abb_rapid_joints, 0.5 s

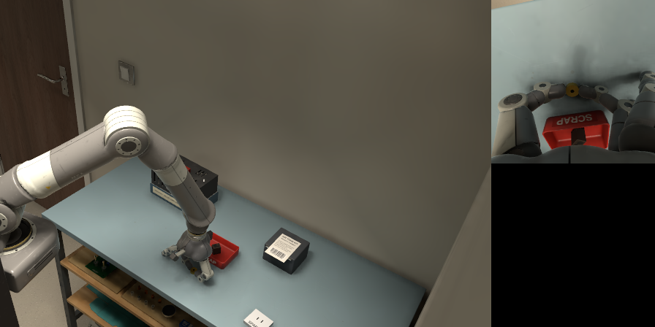R joints 60 51 13 105 -25 32 -110, 403 -391 3, 1 4 -100, 41 91 4, 20, tips 0 -24 157, 30 118 162, 0 19 158, -30 117 163. Torso joints 873. Base. Camera -629 -861 1272, 77 25 -58, 37 -93 9
MoveAbsJ [60.1,50.8,12.7,104.9,-25.4,31.6,-109.9], vmax, fine, tool0;
g_MoveTo 20.3;
Set_thumb [0.0,-24.3,156.5];
Set_index [30.3,118.0,162.2];
Set_middle [0.0,19.3,158.5];
Set_ring [-30.3,117.3,163.1];
Set_torso [873.5];
Set_base [0.0,0.0,0.0];

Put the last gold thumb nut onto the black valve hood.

MoveAbsJ [60.5,49.9,13.1,105.3,-25.3,32.3,-110.3], vmax, fine, tool0;
g_MoveTo 4.1;
Set_thumb [0.0,-21.0,156.6];
Set_index [30.3,104.5,171.3];
Set_middle [0.0,16.3,158.5];
Set_ring [-30.3,104.9,171.5];
